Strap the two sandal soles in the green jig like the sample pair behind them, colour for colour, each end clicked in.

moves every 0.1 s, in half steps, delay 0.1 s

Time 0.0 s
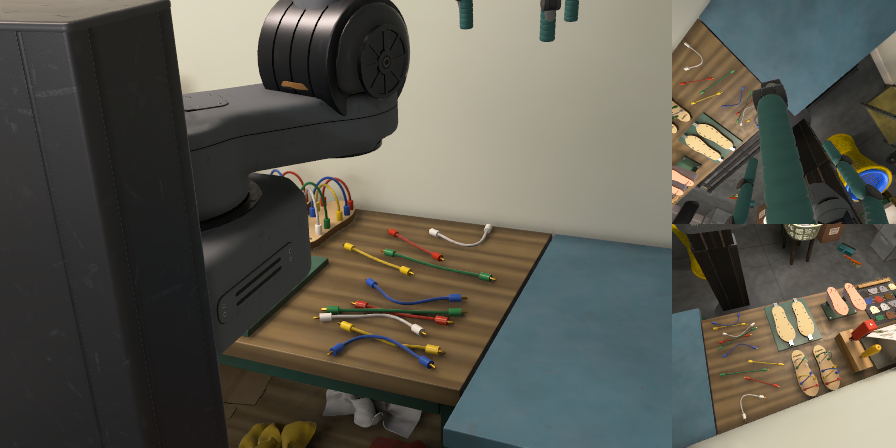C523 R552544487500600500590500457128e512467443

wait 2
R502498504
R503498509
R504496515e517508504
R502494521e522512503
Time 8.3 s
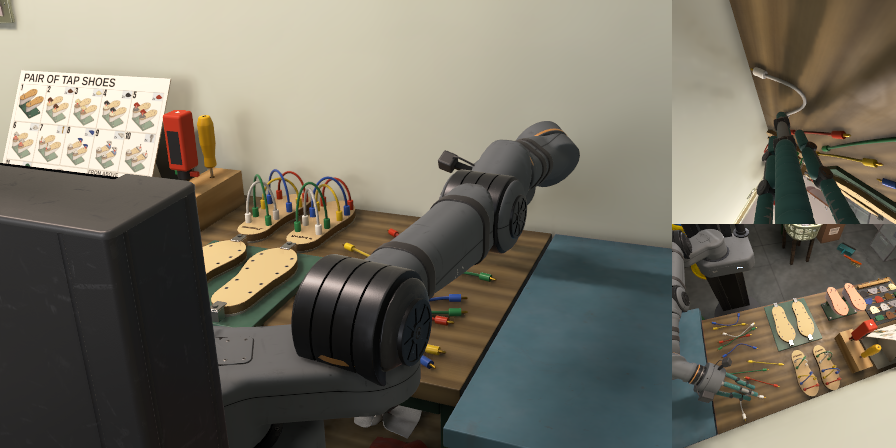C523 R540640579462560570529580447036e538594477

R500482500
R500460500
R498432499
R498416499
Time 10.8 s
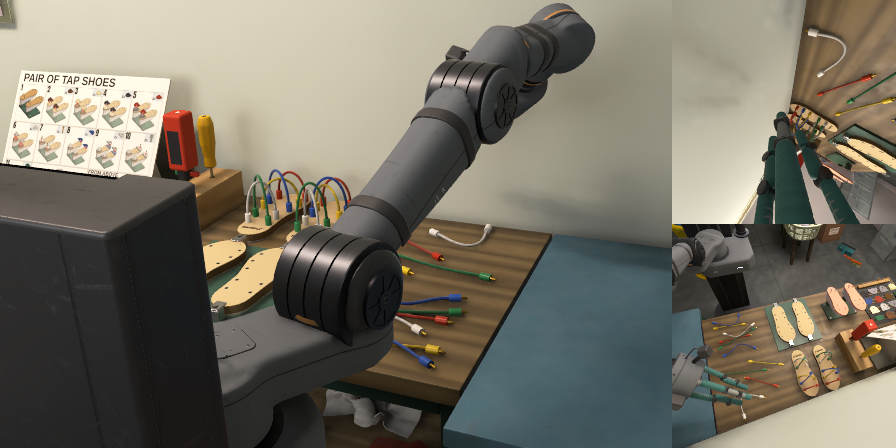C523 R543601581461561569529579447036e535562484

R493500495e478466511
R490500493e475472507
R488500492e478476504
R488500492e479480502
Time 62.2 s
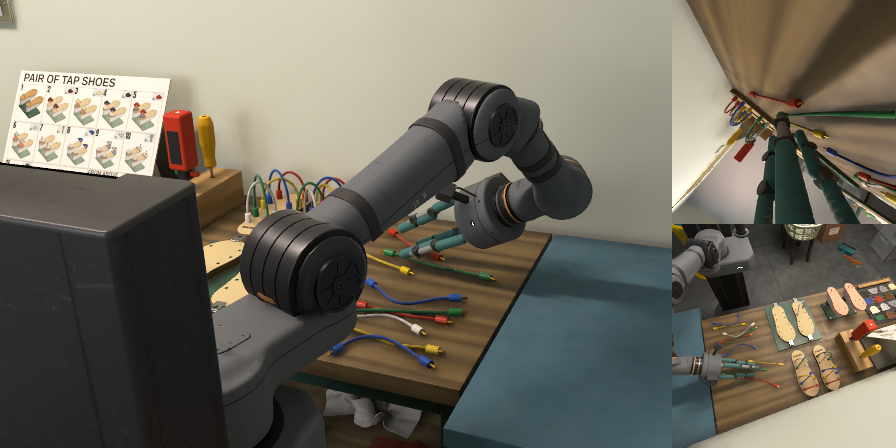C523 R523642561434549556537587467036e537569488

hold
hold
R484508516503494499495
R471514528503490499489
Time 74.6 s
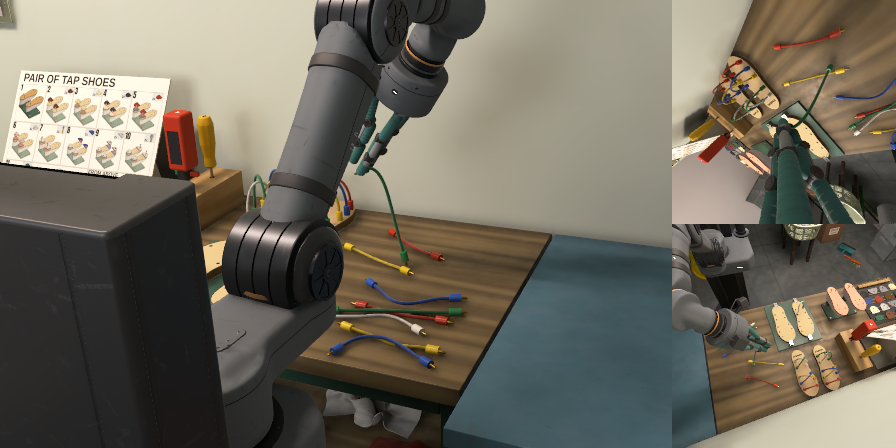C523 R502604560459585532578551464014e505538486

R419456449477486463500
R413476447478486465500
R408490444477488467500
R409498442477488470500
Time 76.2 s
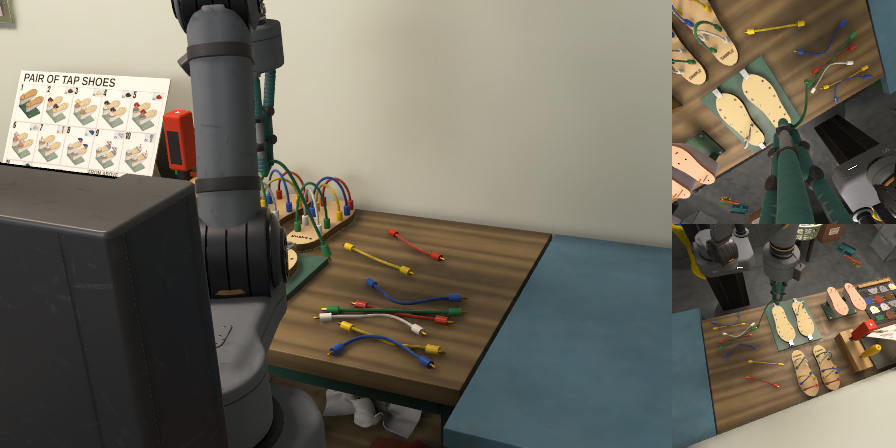C523 R466595537502600499596498474014e466527479

B500522500
B500532500
B500531501
B500518501
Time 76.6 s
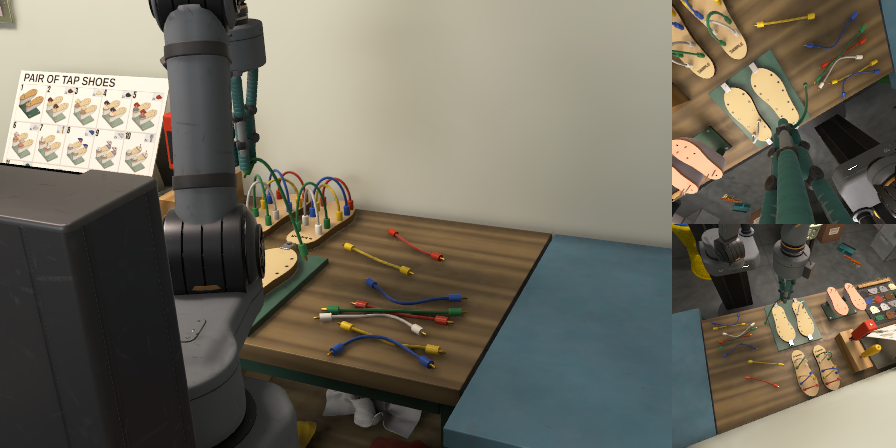C523 R457595542502600499596498474014e459527482

hold
hold
hold
hold
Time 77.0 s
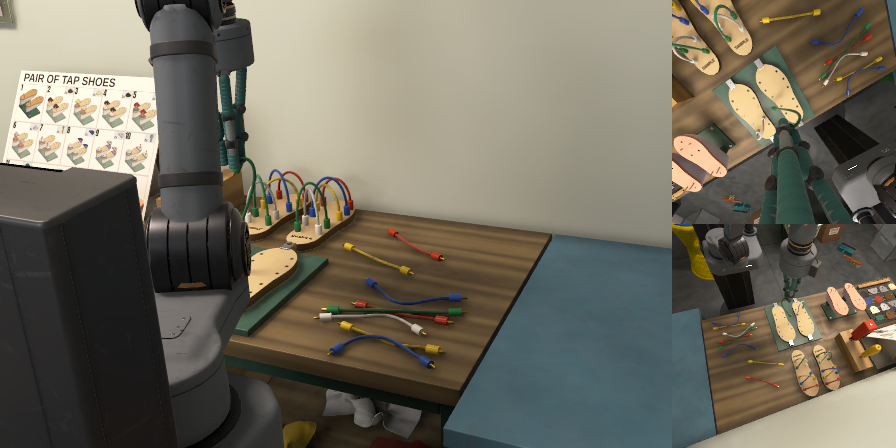C523 R455595543502600499596498474014e454527484

hold
hold
hold
hold
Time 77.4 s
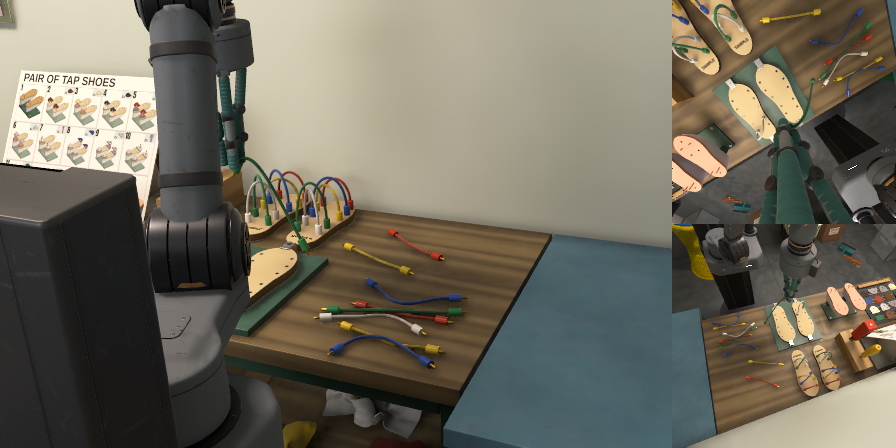C523 R455595543502600499596498474014e455527484

hold
hold
hold
hold
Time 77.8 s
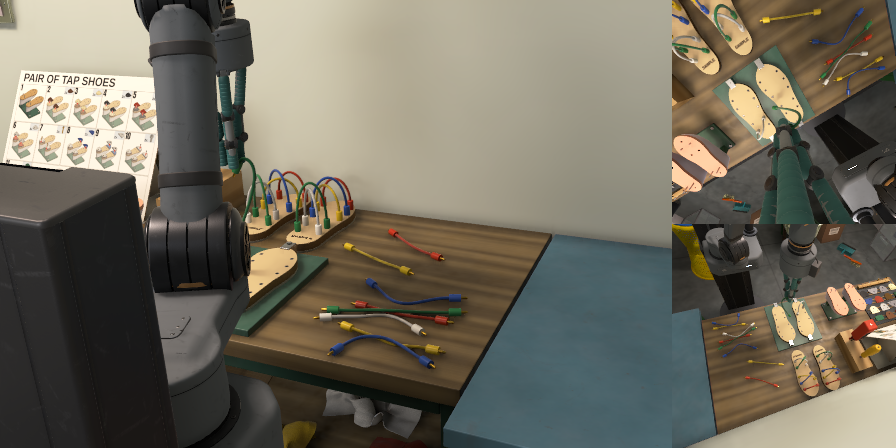C523 R455595543502600499596498474014e455527484

hold
hold
hold
hold
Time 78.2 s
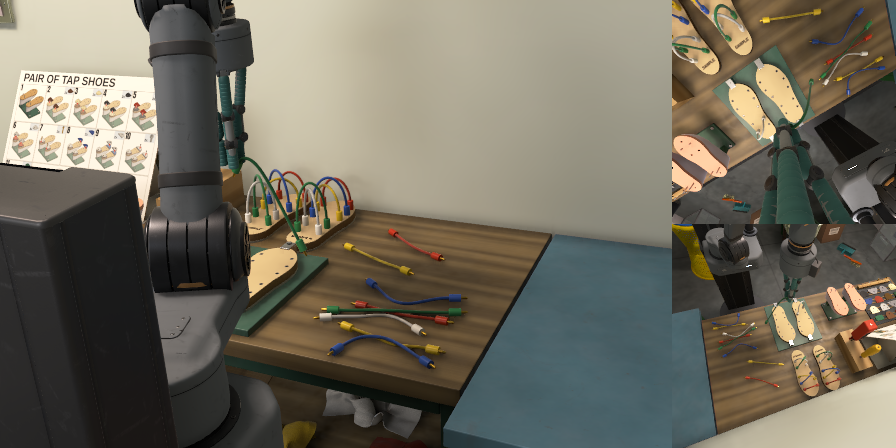C523 R455595543502600499596498474014e455527484

hold
hold
hold
hold
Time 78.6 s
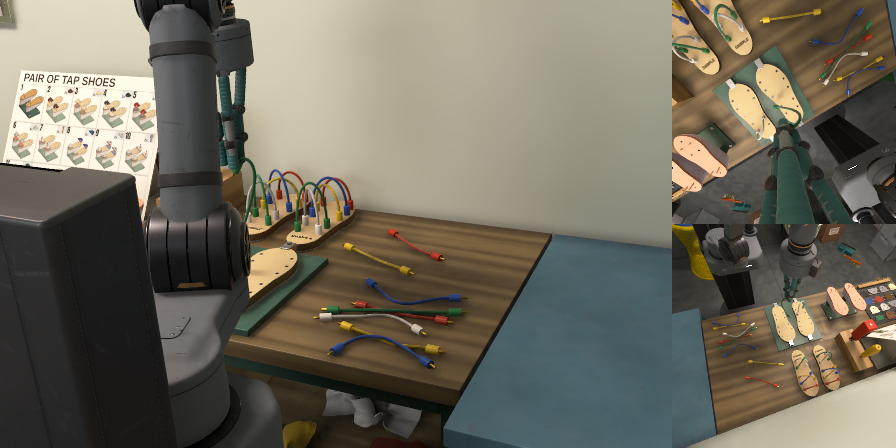C523 R455595543502600499596498474014e455527484

hold
hold
hold
hold
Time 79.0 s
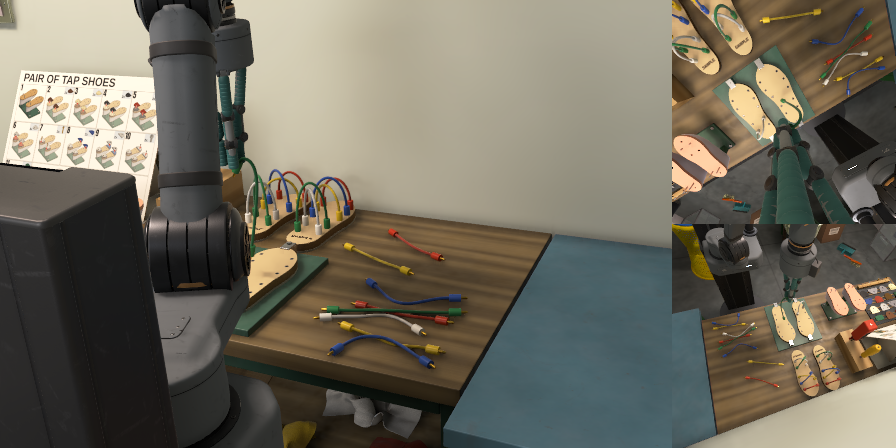C523 R455595543502600499596498474014e455527484

hold
hold
hold
hold
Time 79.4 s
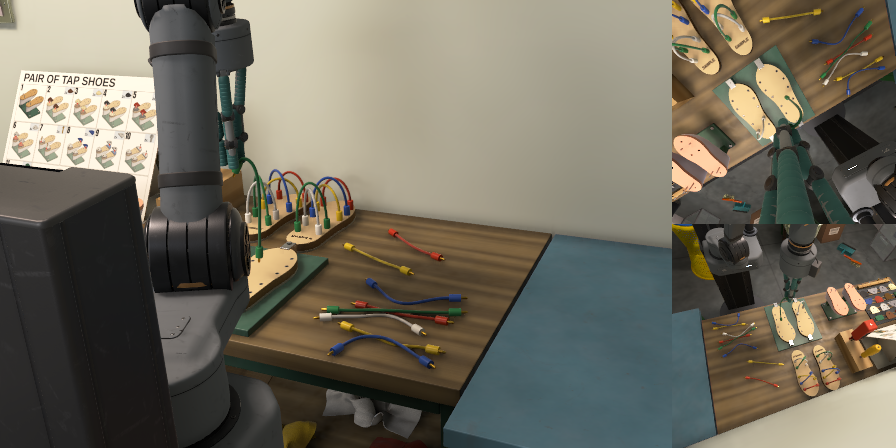C523 R455595543502600499596498474014e455527484

hold
hold
hold
hold
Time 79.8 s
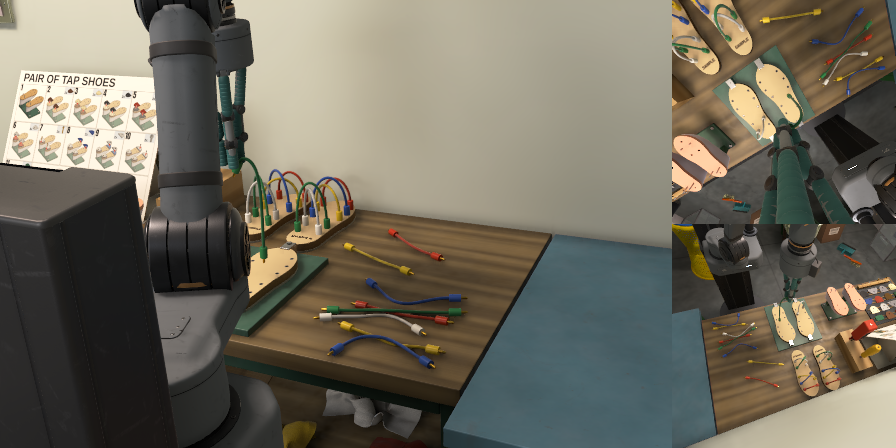C523 R455595543502600499596498474014e455527484

hold
hold
hold
hold
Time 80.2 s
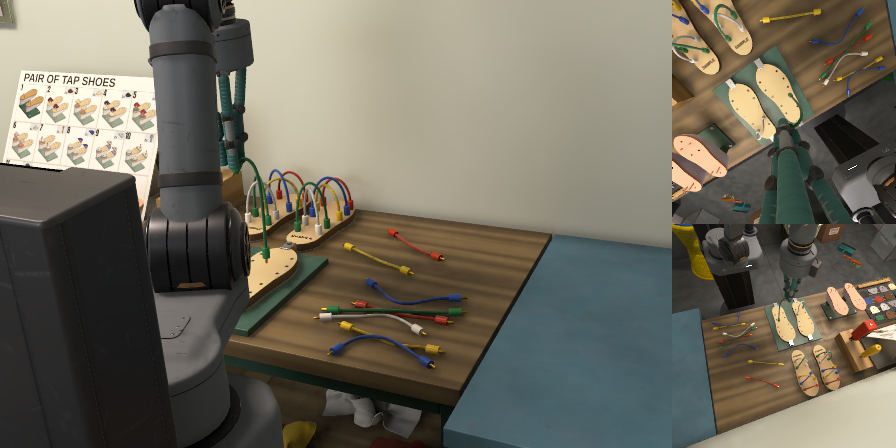C523 R455595543502600499596498474014e455527484

hold
hold
hold
R498520499
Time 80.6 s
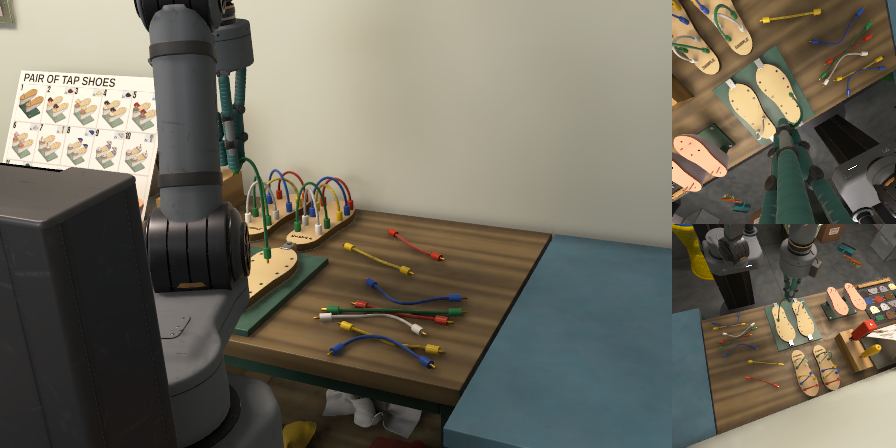C523 R455595543502600499596498474014e455527484

R494542501498502496500
R480552511497502491500
R465550522496500485500
R457548527495500482500
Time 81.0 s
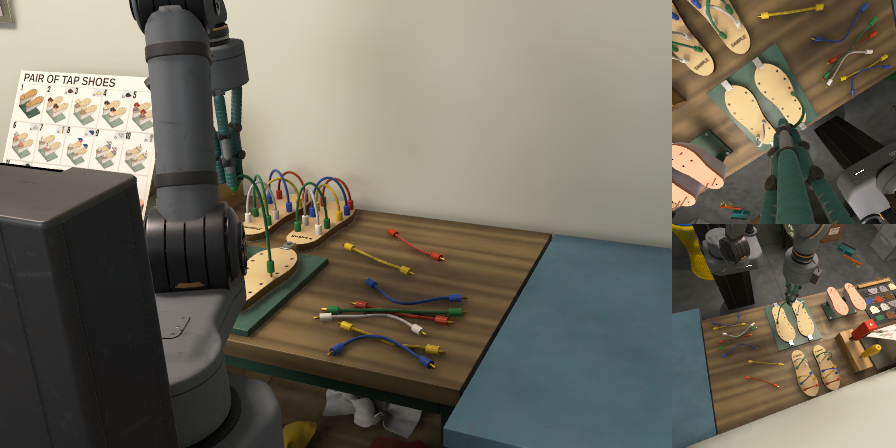C523 R452604544507600497596493473014e452528486

R457548527495500482500
R459548528495500482500
R459546525496500481500
R455548523496500481500
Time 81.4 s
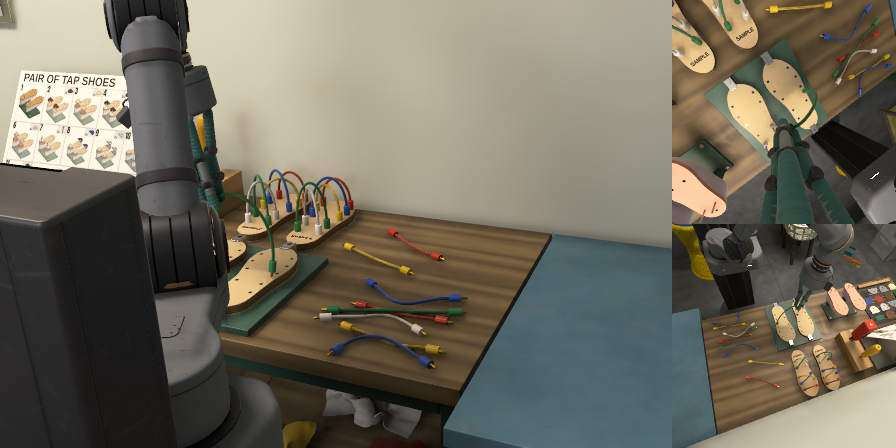C523 R443614550520598492594478474014e442534497

R453548519495500482500
R453548511495500482500
R452548506495500482500
R451546500497498483500
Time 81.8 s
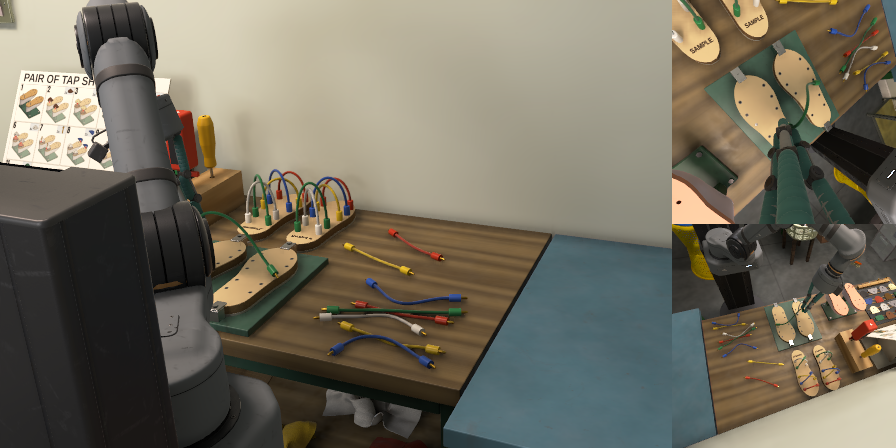C523 R433625553534593488590464475014e429543506

R453546497495500482500
R465538495497500483500
R476530493497500486500
R487514494
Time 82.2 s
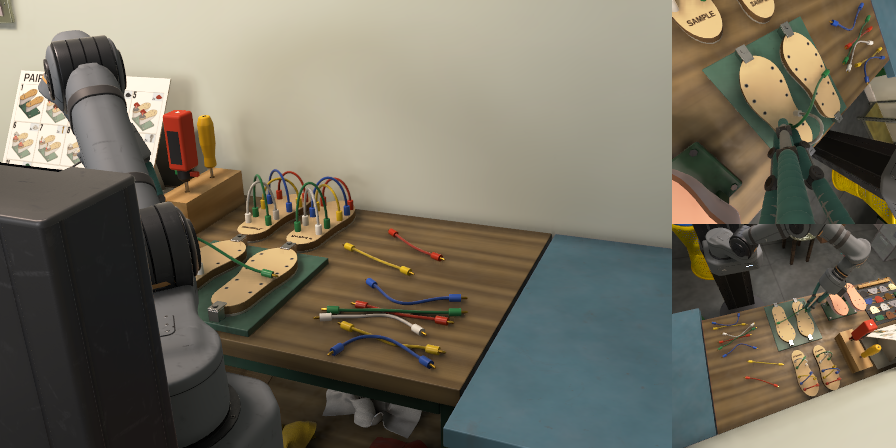C523 R424634552546588486584452476014e416554511

R497504498499500497500
R501500498
hold
hold
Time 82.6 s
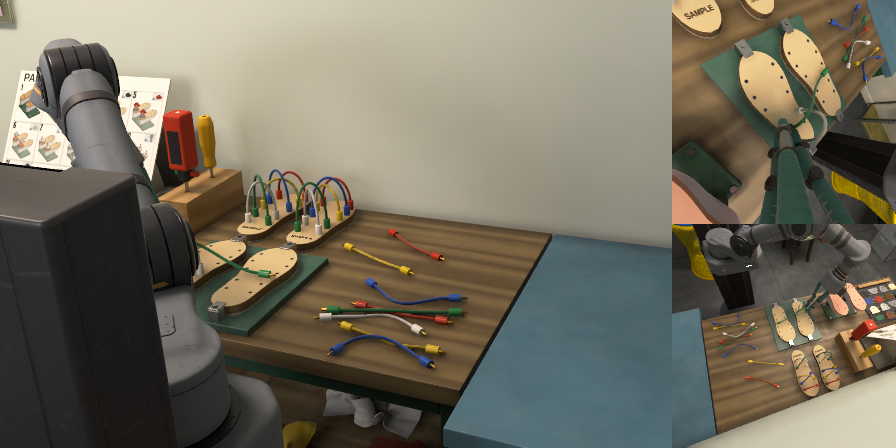C523 R423635552548586485583450476014e413556511

hold
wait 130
R500504500
R500510500498500499500
R500512500
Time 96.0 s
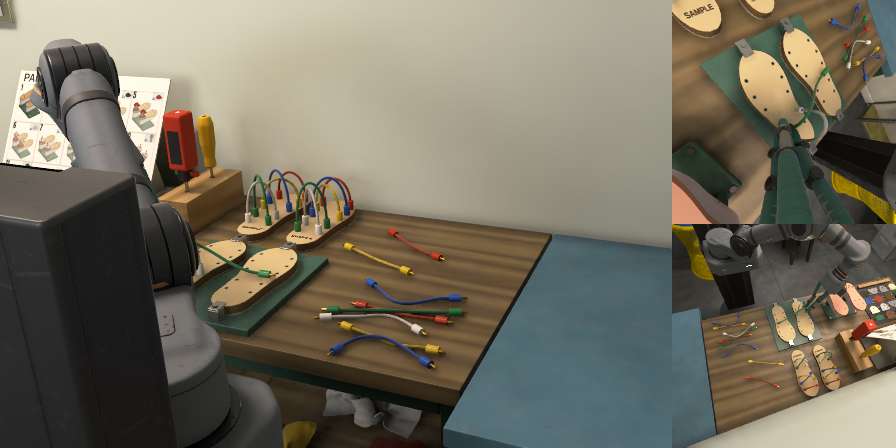C523 R423636552548586485583450476014e413556511

R499512502
R500512500
R502514501
R503520499
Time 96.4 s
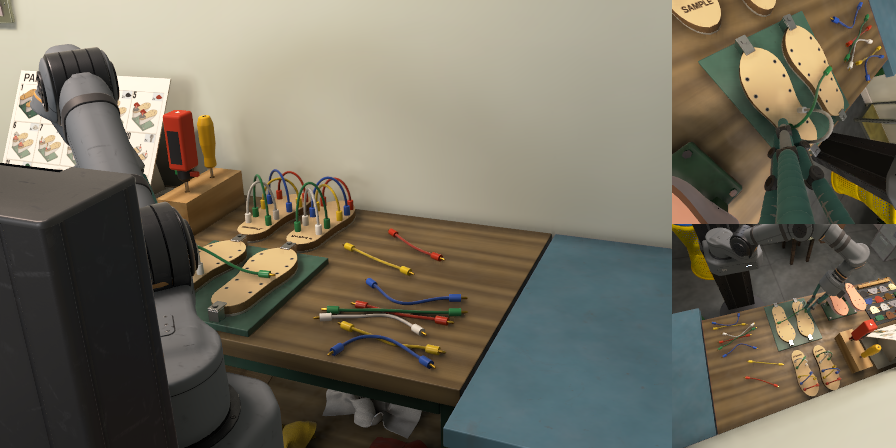C523 R423638552549586485583449477014e412557512

R504524501
R504530501
R504532501
R504530501
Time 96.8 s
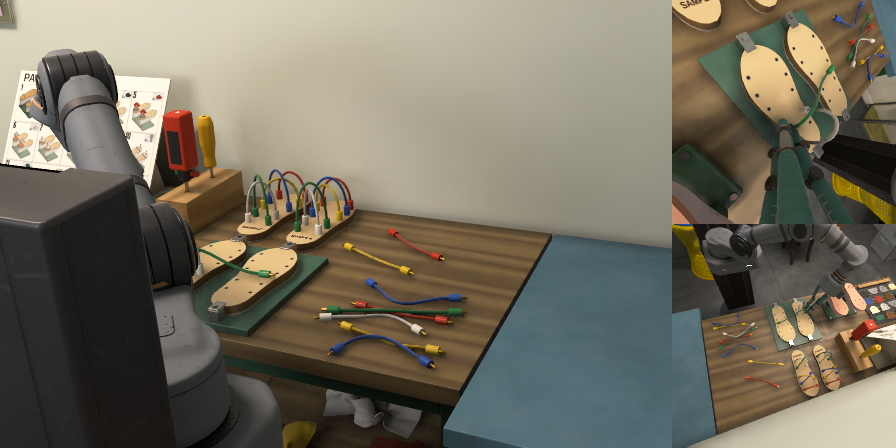C523 R423640552550586485582448477014e412559512

hold
hold
hold
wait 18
R504518501
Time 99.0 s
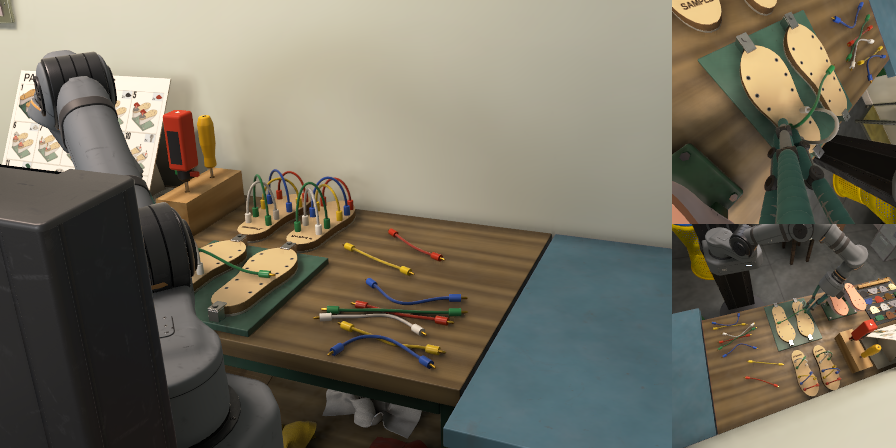C523 R423640552550585486582448476014e411559512

R503508499
R502502501
R502498501
hold
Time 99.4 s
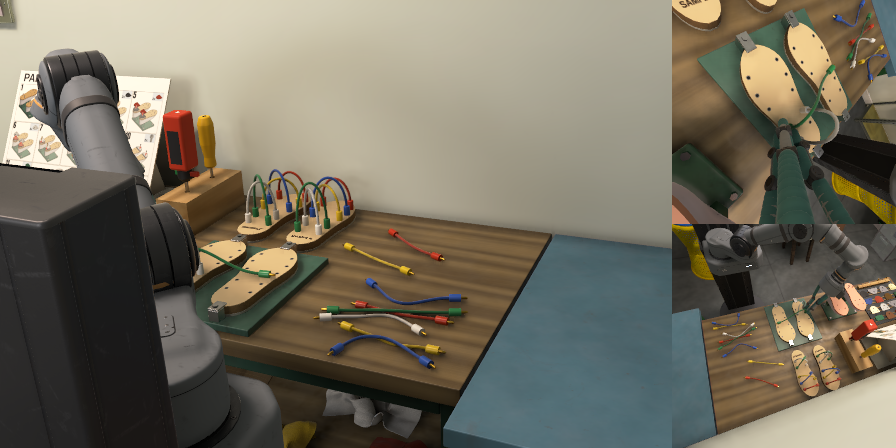C523 R423640552549586485583449477014e412558512

hold
hold
hold
hold
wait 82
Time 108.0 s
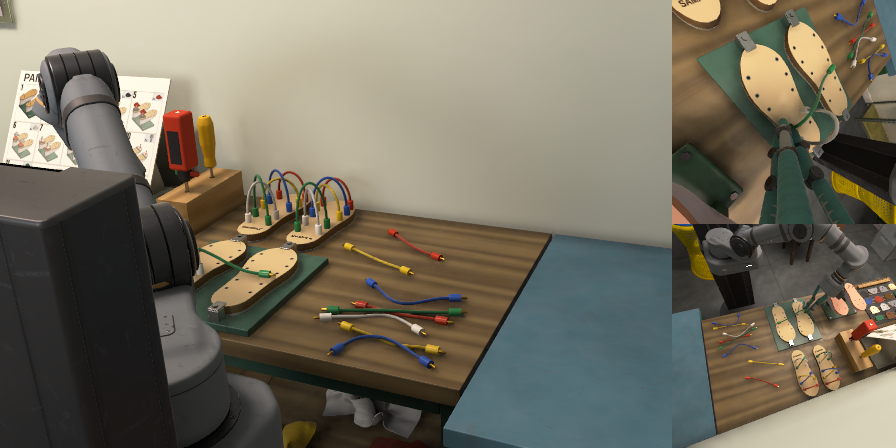C523 R423640552548586484583449477014e412558512

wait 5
R500498500500500500510
R500498500500500500506
hold
hold
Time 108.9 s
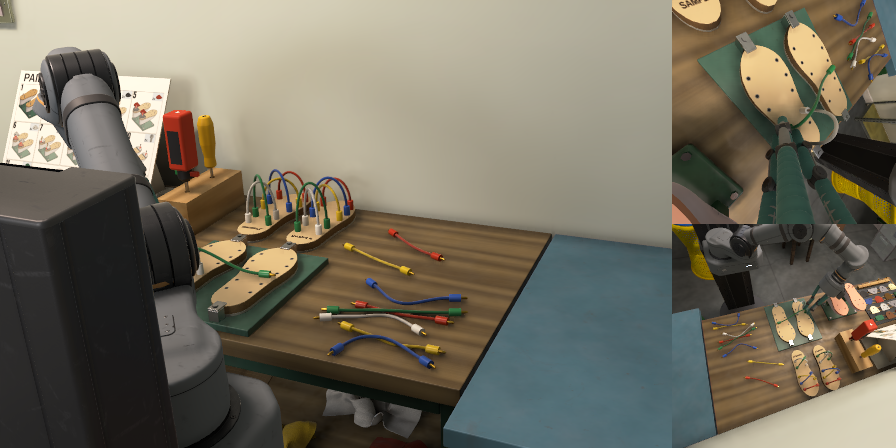C523 R423640552548586484583450477021e413558512

R500502500500500500504
R500486500498498499500
R500462500498498499515
R507434497489492498500
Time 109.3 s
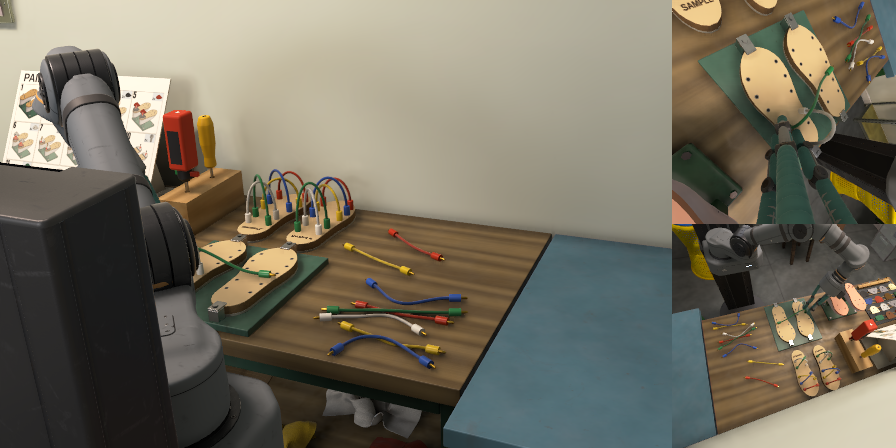C523 R423637552549586484583449478025e412558512

R519414494480482494500
R541424490467474492500
R569452482455468488500
R585478479446464487500
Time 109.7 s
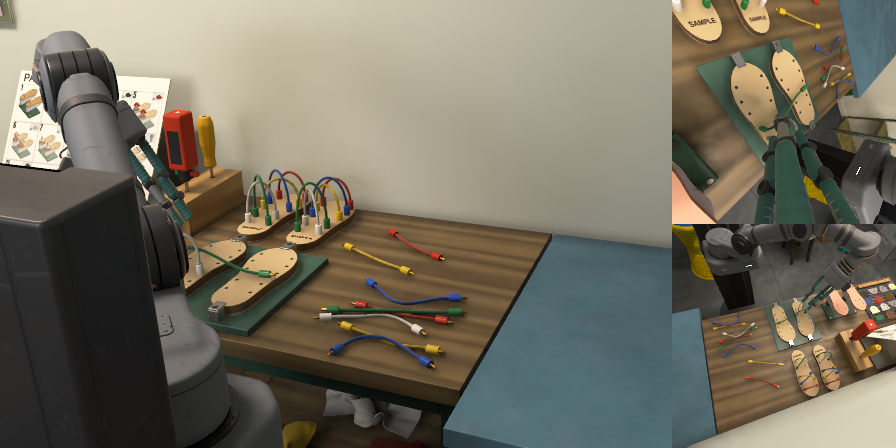C523 R428623551553582479583445495035e412558512

R588492478442464489500
R580520480442468492500
R567556483444472493500
R548570490453476494500
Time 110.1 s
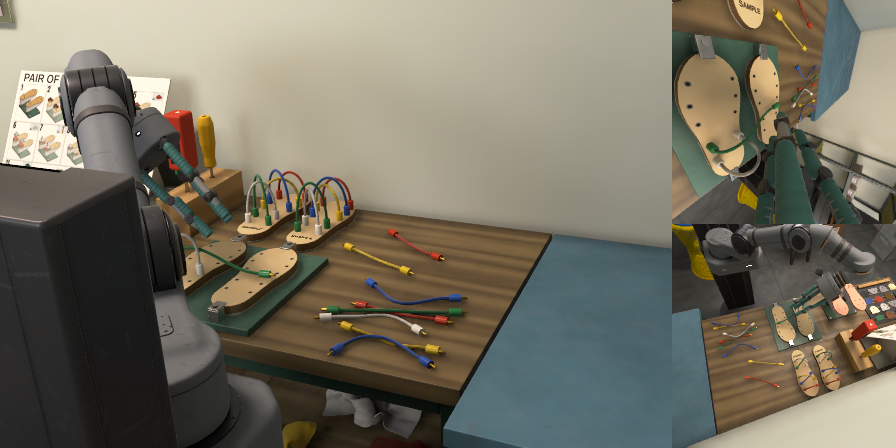C523 R447623546567564463574448543035e416565518

R529560493466484496500
R515536496482492498500
hold
R502502501
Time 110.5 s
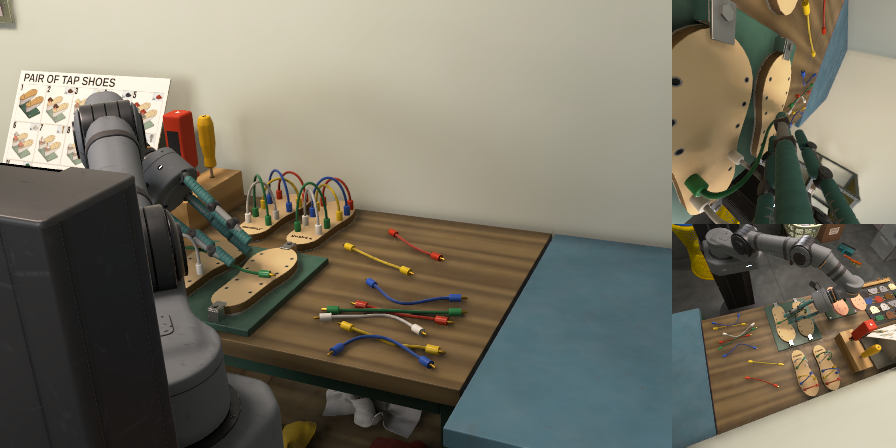C523 R453634545572553457567458561035e416578522

hold
hold
R520506492501496506496
R537514482502496511490
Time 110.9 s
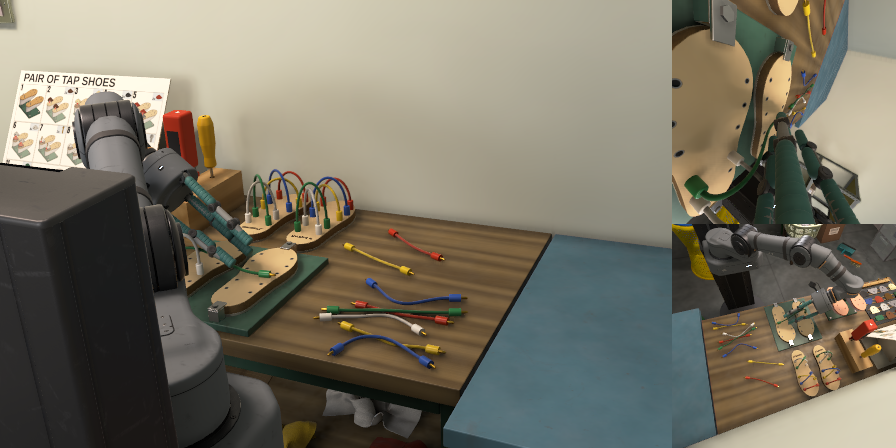C523 R453634545572554457568458560035e417578522

R541522475505498511500
R534522479504498508487
R518520488
R505516496501500503500
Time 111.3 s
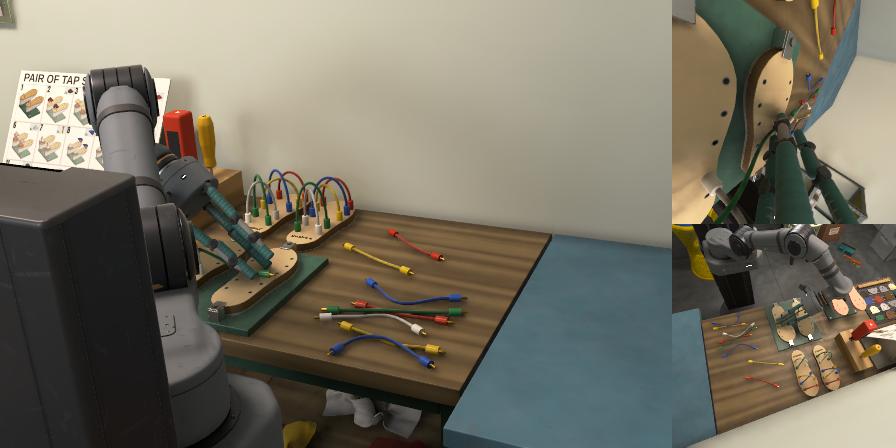C523 R462638540570559460569461561028e423565520

hold
R499508502501500503490
R501508503499500502490
R501506503500500500480
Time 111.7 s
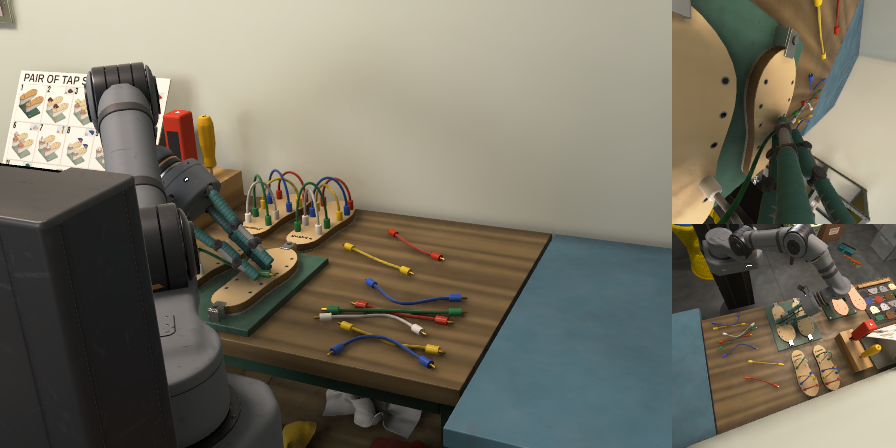C523 R462639540569561460569461561017e424564520

hold
R500504500
hold
hold
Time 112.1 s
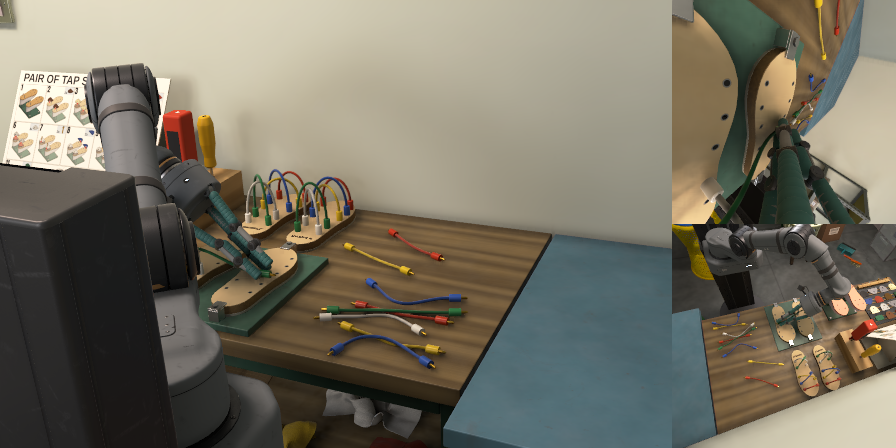C523 R462639540569560460569461561014e424565520

hold
R494492501504500508500
R488480499510502517500
R482472498520504528500
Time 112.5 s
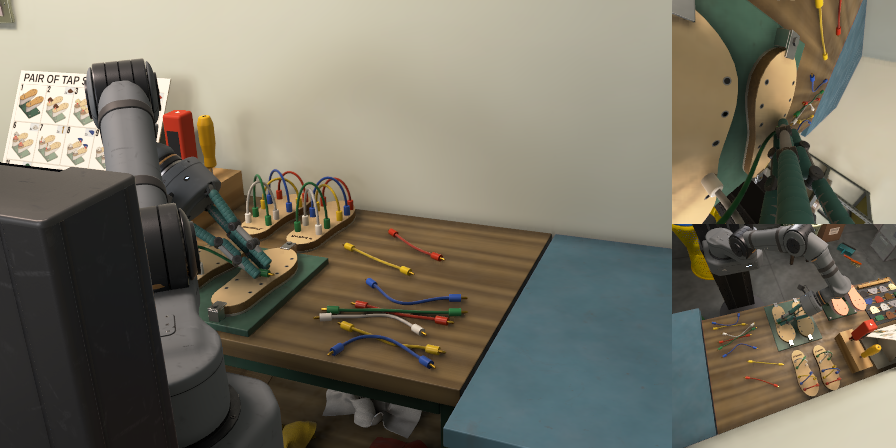C523 R461638540567564462571462560014e424563519

R478474497526504540500
R473478496530506548500
R472484495530506548500
R471490497530506548500
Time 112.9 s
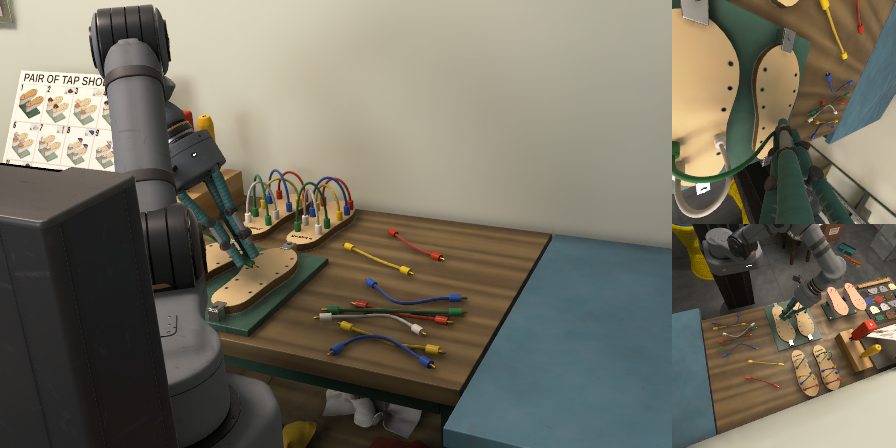C523 R456633539543587475582474550014e432544508

R468496497530506548500
R469500496529506549500
R469500496526506550500
R469502496525506551500
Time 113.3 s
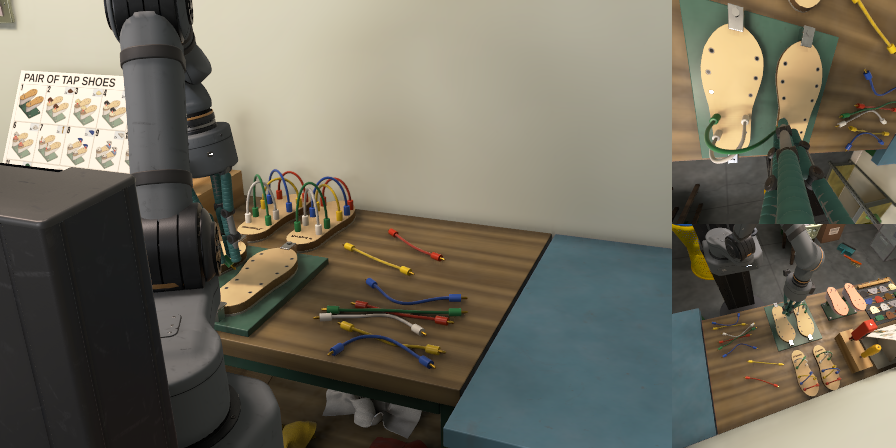C523 R449633538509599495590494543014e444531492

R468502497525506551500
R468502497527506553500
R466502496527506553500
R469502496525504551500e554498489
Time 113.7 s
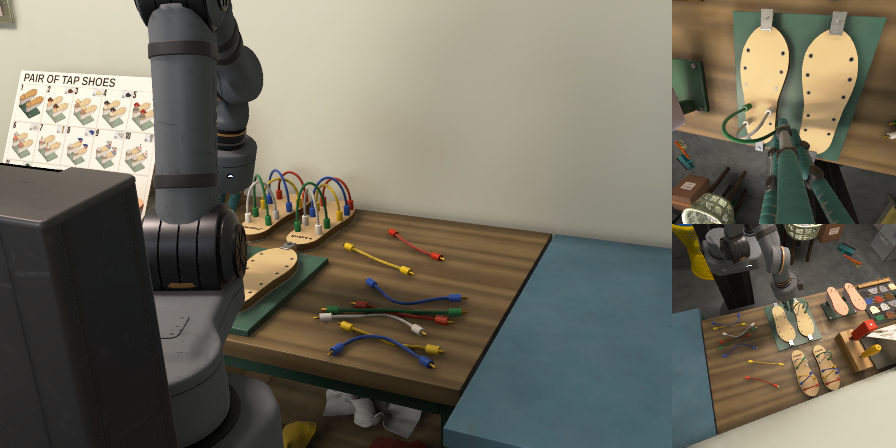C523 R442633537473595515590520539014e456526481

R472504498523504548500
R477510501518504537500
R486514503513502524500
R493510503
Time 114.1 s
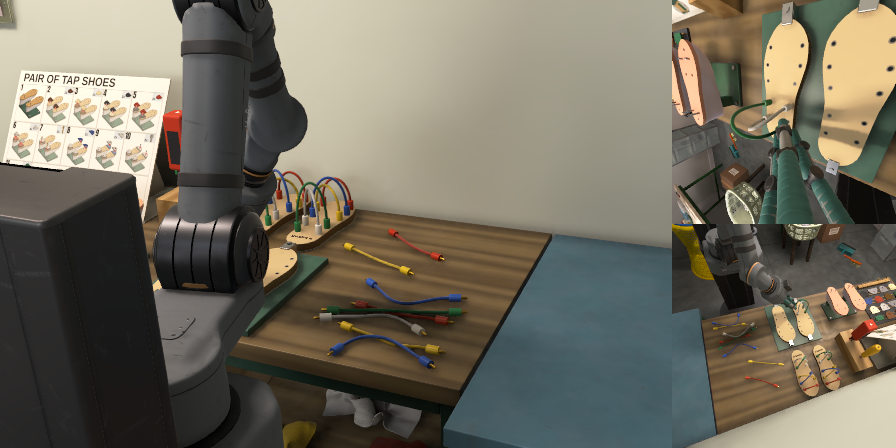C523 R437635536447580529583540540014e466526481

hold
hold
hold
hold
hold
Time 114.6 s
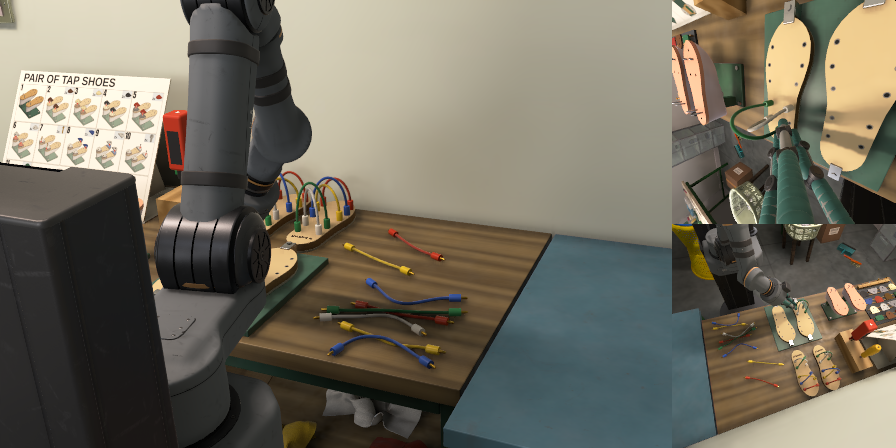C523 R436635537445578530582541540014e468527484

hold
R498506499503500499500
R498512499506500499500
R500514500
R500512500
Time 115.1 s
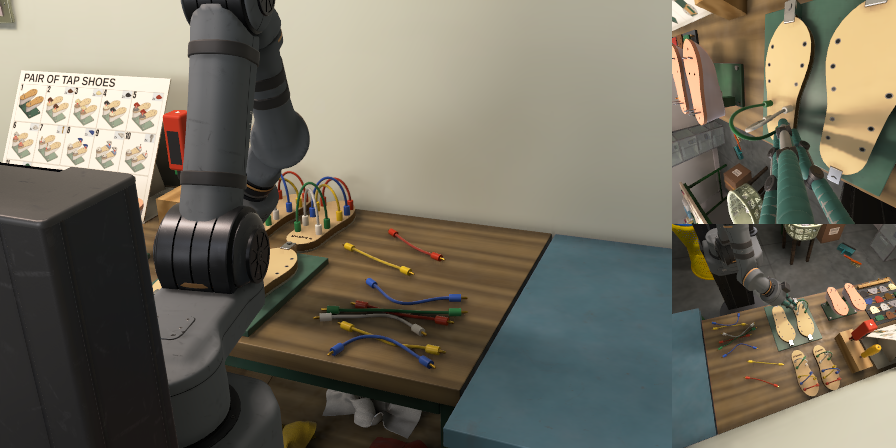C523 R436637536446578532582540542014e468528484

R500512500
R500514500
R500520500
R499524502
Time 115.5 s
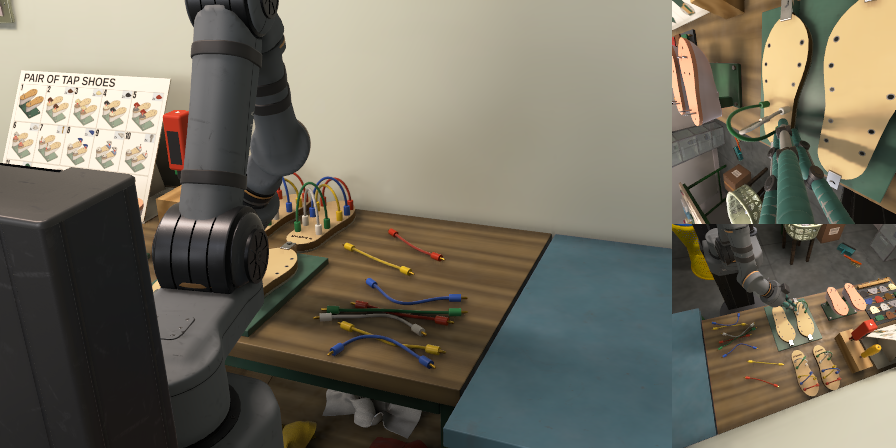C523 R436639536445577533582540542014e469529487

R497530501
R496532502
hold
hold
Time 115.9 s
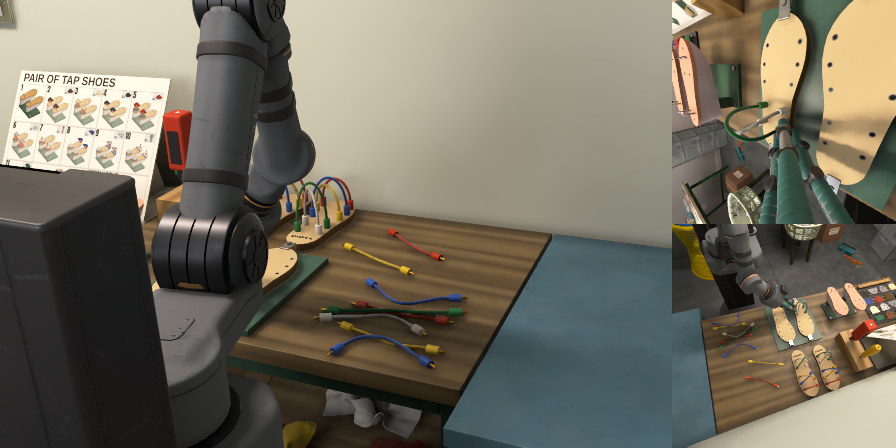C523 R436641536444575535581541542014e470531490

hold
R499518502
R500508500
R500502500
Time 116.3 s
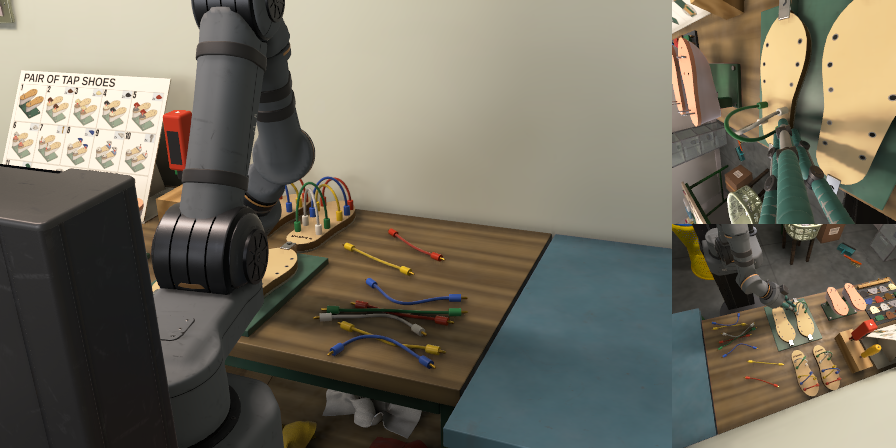C523 R436641536444576534581541542014e470531489

R500500500
R500498500
hold
hold
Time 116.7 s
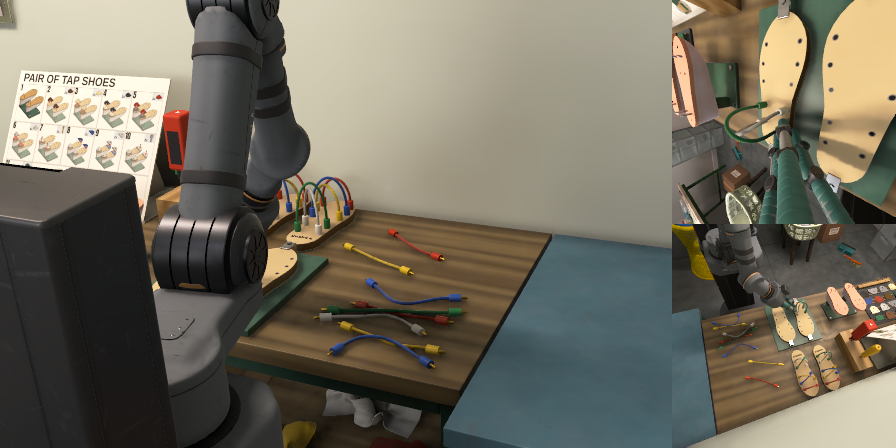C523 R436641537446578532582540542014e469530488

R500498500500500500510
R500498500500500500506
hold
hold
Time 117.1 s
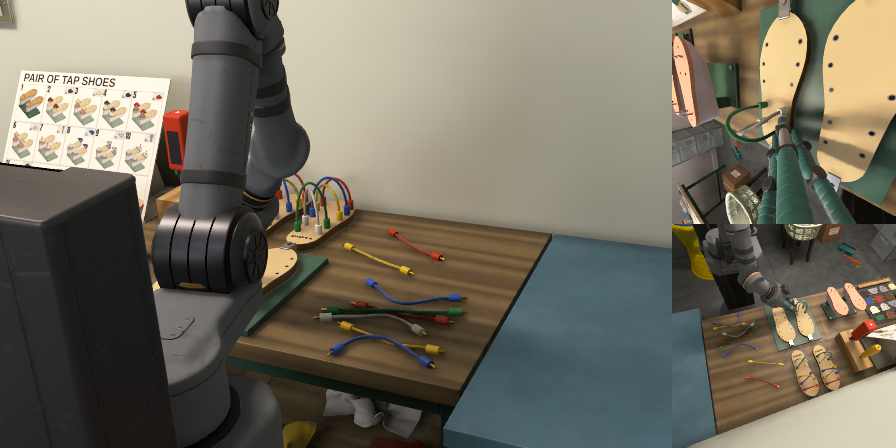C523 R436640537446578532582540542023e469529488

R501498498500500500503
R509482497497500498500
R521466490490500493513
R546468483478500482500
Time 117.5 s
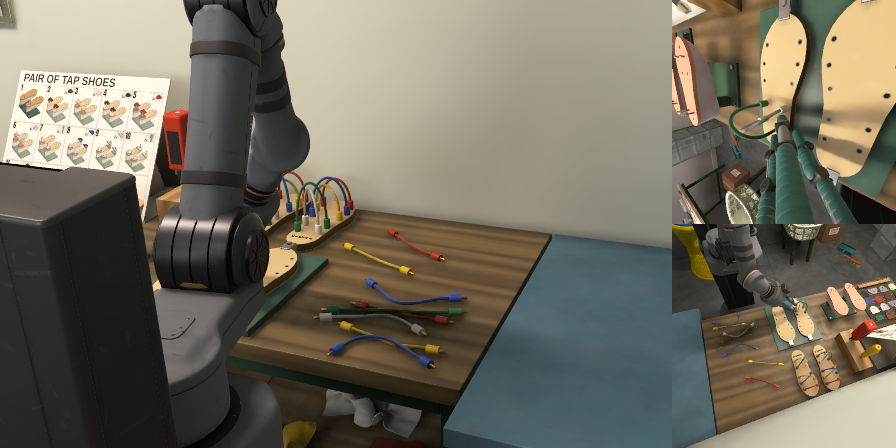C523 R437638536447579531582540541028e468528486

R566482478468502473500
R582494479461504466500
R590504475456504462500
R594510473454504458500
